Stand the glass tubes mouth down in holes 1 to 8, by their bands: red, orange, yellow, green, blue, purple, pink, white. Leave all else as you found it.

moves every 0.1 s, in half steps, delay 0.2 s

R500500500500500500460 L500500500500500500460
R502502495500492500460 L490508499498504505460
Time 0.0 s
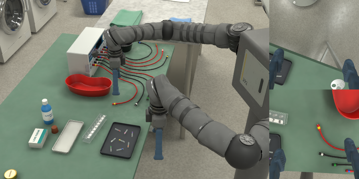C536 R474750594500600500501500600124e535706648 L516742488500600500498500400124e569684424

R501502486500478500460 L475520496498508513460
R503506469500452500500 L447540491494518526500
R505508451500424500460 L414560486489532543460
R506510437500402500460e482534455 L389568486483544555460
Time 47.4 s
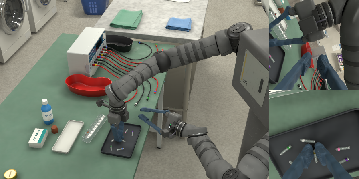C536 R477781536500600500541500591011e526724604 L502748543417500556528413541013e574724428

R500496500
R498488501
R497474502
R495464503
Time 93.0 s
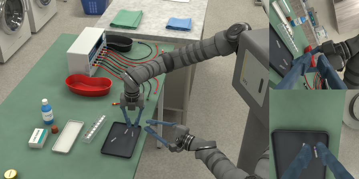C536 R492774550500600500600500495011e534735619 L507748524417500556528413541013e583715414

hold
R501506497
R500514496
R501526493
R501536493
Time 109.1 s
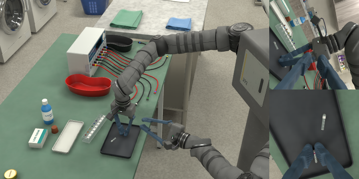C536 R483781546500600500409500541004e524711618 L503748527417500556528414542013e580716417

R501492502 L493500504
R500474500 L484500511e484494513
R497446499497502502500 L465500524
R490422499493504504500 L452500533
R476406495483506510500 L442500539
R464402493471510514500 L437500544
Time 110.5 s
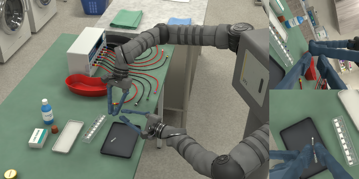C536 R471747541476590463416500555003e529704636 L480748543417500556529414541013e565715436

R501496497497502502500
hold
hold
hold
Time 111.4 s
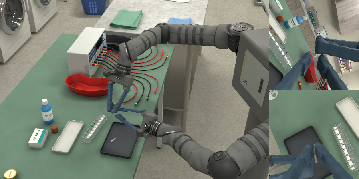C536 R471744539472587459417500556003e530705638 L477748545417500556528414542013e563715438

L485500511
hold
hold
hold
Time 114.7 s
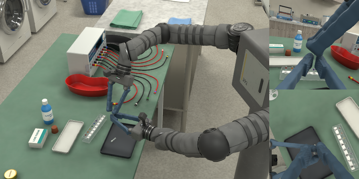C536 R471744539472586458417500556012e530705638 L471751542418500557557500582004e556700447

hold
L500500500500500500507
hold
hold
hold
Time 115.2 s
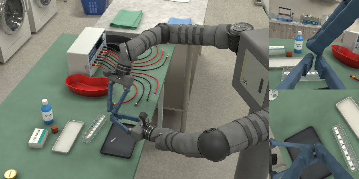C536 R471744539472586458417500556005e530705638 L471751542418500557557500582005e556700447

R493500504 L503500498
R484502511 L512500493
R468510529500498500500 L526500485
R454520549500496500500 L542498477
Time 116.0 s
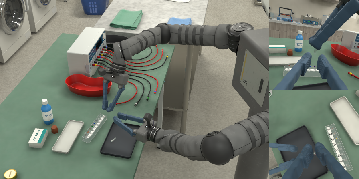C536 R462749549474587458415500553005e531707640 L479750538417500556556501583013e559699440

R457574570501482502500 L519486514500500500540
R462582563501482502500 L509492511500500500500
R473580550501484502500
R481568531500488500500
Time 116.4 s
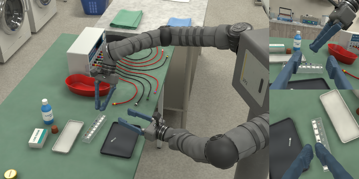C536 R455758559478587455411500545005e533713641 L484748539417500556556500583053e560699439

R491548517500492500500
hold
R499512503
hold
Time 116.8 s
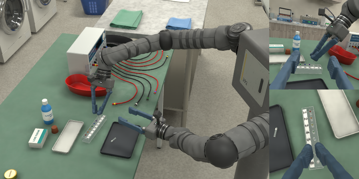C536 R452769564481587454408501539005e534717640 L485748540417500556556500583060e560699439

hold
hold
hold
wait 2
R499504503
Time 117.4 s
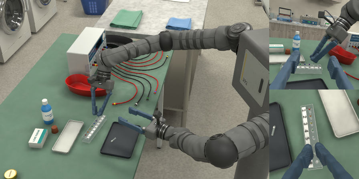C536 R452769564481587454408500539005e534717641 L485748540417500556556500583060e560699439

R499506503
R499508503
R501508502
R500510500
R500512500
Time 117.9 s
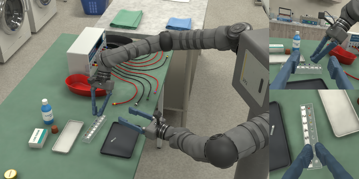C536 R452771565481587454408500539005e534717641 L485748540417500556556500583060e560699439

R500514500
R500514500
R500514500
R500512500
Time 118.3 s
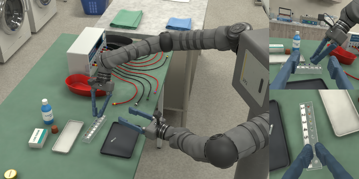C536 R452773565481587454408500539005e534718640 L485748540417500556556500583060e560699439

R500510500
hold
hold
hold
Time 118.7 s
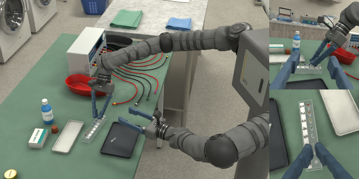C536 R452774565481587454408500539005e535719640 L485748540417500556556500583060e560699439

R500500500500500500505
hold
hold
hold
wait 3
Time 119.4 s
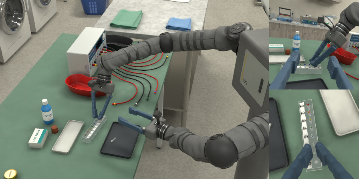C536 R452774565481587454408500539011e535719640 L485748540417500556556500583060e560699439

hold
R501486497 L503500496510500494460e503502496
R504470491 L508500493523500485460
R514448472 L518500488543500469460
R524440448506502499500 L525500484559500458460
R537450422517510493500 L531500478573500450479e542552447
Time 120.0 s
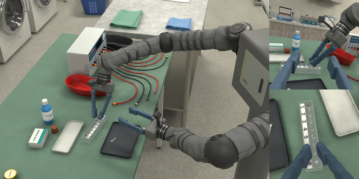C536 R452772564481587454408500539011e534717640 L485748539417500556556491582046e561700437

R543468405527518487500 L533500477580500446500e546558447
R549494395537524480500 L532500475582500445500e549558448
R550512397544528476500 L532500475578500447500e552556453
R548532402548532471500 L528500480565500457500
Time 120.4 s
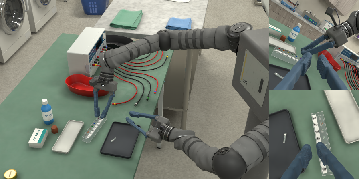C536 R459764549483592466411501546011e528711631 L491748535417500556545440566013e568709428

R544544411548532471500 L522500486549500468500
R535548435538526474500 L512498493530500481500
R523544460529520482500
R513530482516512489500
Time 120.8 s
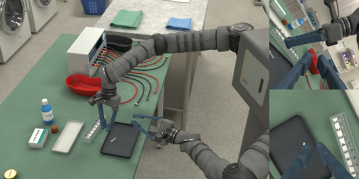C536 R466770536493599490419501559011e521706605 L494748533417500556530416545013e574716423

hold
hold
hold
hold
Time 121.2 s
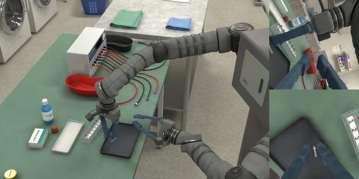C536 R468774532500600500424500565011e521706597 L495748533417500556528413541013e574716423

R501506502
R502514503
R503528505
R504536507500498500500
R503536505
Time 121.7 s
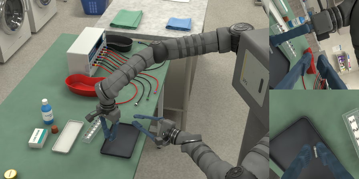C536 R468776532500600500424500565011e521707597 L495748533417500556528413541013e574716423

R502528503500498500496
R501518502
R500512500
hold
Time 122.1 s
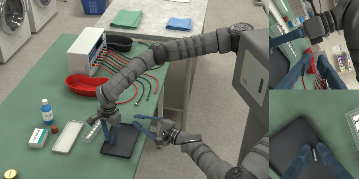C536 R469781533500600500423500564011e522710598 L495748533417500556528413541013e574716423

hold
hold
hold
hold
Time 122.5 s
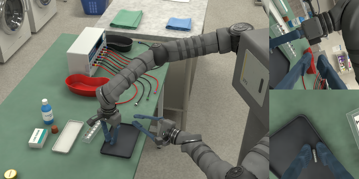C536 R469781533500600500423500564005e522710598 L495748533417500556528413541013e574716423

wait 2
R500492500 L495500503
R500476500 L489500509
R499448503498500501500 L477500515
R498422505494498506500 L467500523
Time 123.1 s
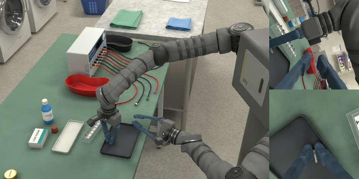C536 R469781533500600500423500564004e522710598 L494748533417500556528413541013e574716424

R497408511484496513500e496458571 L460500527
R495400519475494521500 L459500530
R496400525466492526500 L457498531
R498398526461492529500 L457498531e470492537
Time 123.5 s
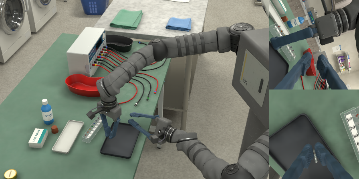C536 R468767535494600493422499562004e521704607 L488748537417500556528413541013e570717428

R505400525457490531500 L457500531
R511404524457490531500 L459500530
R517424514464492525500 L465500524
R521446504473494517500 L473498517
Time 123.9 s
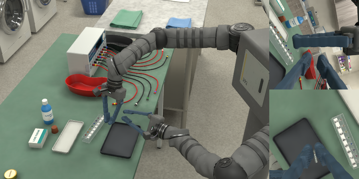C536 R468751539478593471419499559004e526703629 L481748542417500556528413541013e566716434

R517472497483496510500
R508486498491498505500 L491500505
hold
hold
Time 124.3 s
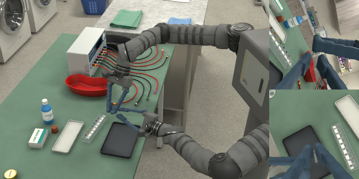C536 R471744539472587459418500557004e530704638 L478748544417500556528413541013e564716437

hold
L497500502
L494500506
L487500510
L483500514
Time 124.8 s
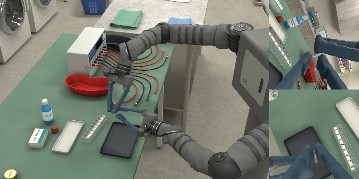C536 R471744539472586459417500556004e530704638 L478748544417500556528413541013e564716438

L482500512
L485500511
hold
hold
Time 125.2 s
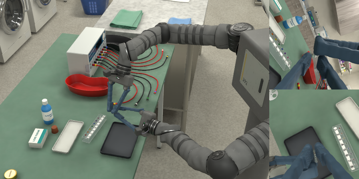C536 R471744539472587459417500556004e530704638 L475748546417500556528413541013e563717440

L499500503
L499500503500500500494
hold
L500500500
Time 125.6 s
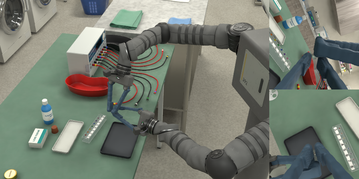C536 R471744539472586459417500556004e530704638 L474748547417500556528413541013e562717441

hold
hold
hold
R500500500500500500506
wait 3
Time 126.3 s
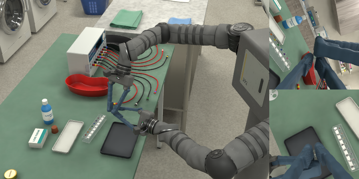C536 R471744539472586459417500557004e530704638 L474748547417500556528413541005e562717441

hold
hold
L500502500491500505500
L499506498478500514500
L494512494457500529500e485466511
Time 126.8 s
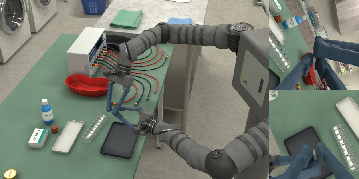C536 R471744539472586459417500556012e530704638 L474748547417500556529415543005e562716441

L491516489431500548500e477450517
L488518482409500562500e474436524
L486516478396500572500e473430526
L486512478402500566500e476434527
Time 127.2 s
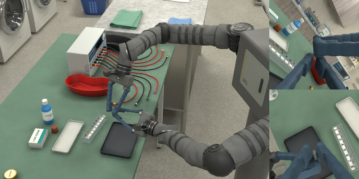C536 R471744539472587459418500557012e530704638 L473750545417500556548448570005e559710443

L488508482422500553500e481446524
R500500500500500500495 L490504487447500536500
hold
hold
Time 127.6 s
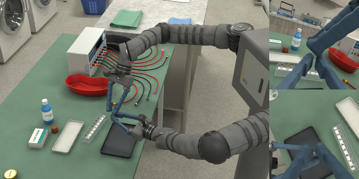C536 R471744539472587459417500557012e530704638 L471751543417500556556493582005e556701447

hold
hold
hold
L500500500500500500507
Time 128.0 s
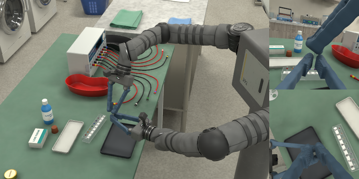C536 R471744539472587459417500556005e530704638 L471752542417500556556500583005e556700448

hold
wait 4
R494502506 L503500498
R484502513 L511500491e507504484
R470510533500498500500 L525498484e516512466
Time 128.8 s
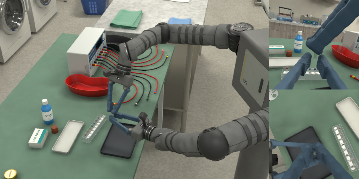C536 R471744539472587459417500556005e530704638 L471752542417500556556500583013e556700447

R455520555500496500500 L544498476e523514451
R446532576500492500500 L555492476500500500540
R445544586500488500500 L563486481500500500540
R451556589500486500500 L556482494500500500540
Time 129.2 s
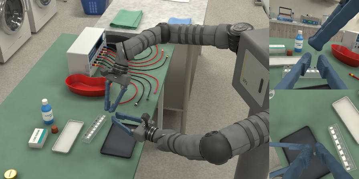C536 R465747547473587458416500555005e531706640 L477751539417500556556500583013e559701441

R456562589500484500500 L538480506500500500540
R463574585500482500500 L521486513500500500540
R468580578501482502500 L509490511500500500540
R477580561501484502500 L504496507500502500540
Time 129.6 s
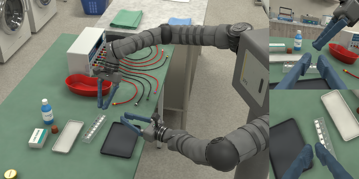C536 R458755559476587456412501548005e534711644 L484749539417500556556500583013e561700437

R486568540501488502500 L501498502500500500531
R494548522500492500500
R498528508
hold
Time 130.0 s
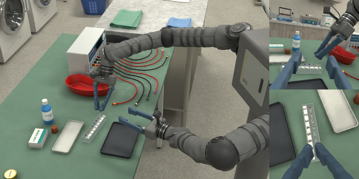C536 R454767568480587454408500540005e536716645 L484748540417500556556500583053e561700438

hold
hold
hold
hold
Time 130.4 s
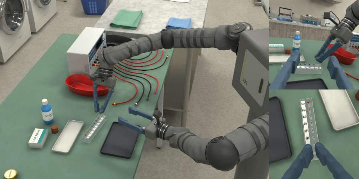C536 R454769569481587454408500539005e536716645 L484748540417500556556500583060e561700438

hold
R500502500
R499504498
R499506498
R499508498
R500510500
R500510500
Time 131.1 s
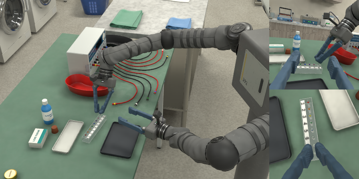C536 R454770569481587454408500539005e536717645 L484748540417500556556500583060e561700438

R500512500
R500512500
R500512500
R500512500
